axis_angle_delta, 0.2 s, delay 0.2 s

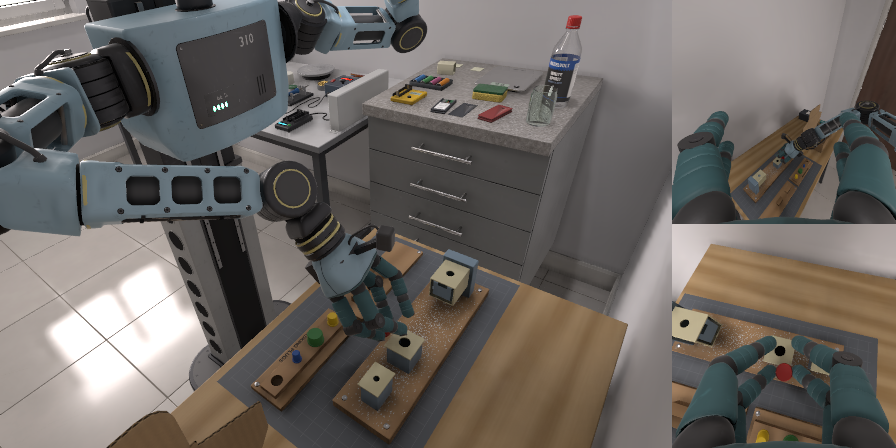R 552 -161 98, 59 16 -79, 26 -97 0, 15, tips 18 -15 131, 19 16 131, -19 16 131, -19 -16 132. L 343 117 514, 60 -79 -9, -79 -61 4, 112, tips 19 66 131, 19 -66 131, -19 -66 131, -19 66 131. Base. Camera 748 -482 534, -53 61 -59, 79 61 -7

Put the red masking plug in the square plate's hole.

right position: 0.7 0.9 -0.2; rotation: 0.54 -0.82 0.18 0.4; gripper: 1.5; thumb: 0.0 0.1 0.0; index: 0.0 0.0 0.0; middle: 0.0 -0.4 -0.1; ring: 0.0 0.3 0.0
left position: 0.0 0.0 0.0; rotation: 0.02 -0.64 -0.77 0.1
base: 0.0 0.0 0.0
